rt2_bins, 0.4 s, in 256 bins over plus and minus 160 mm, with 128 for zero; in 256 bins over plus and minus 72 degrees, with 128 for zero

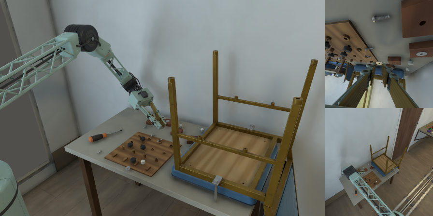R 493 -751 71, -79 -36 -49, 44 -90 -5, 22. Base. Camera -765 -489 803, 88 -19 -44, -24 -97 -6

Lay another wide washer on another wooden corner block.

0 210 138 129 134 111 147 226 128 128 128
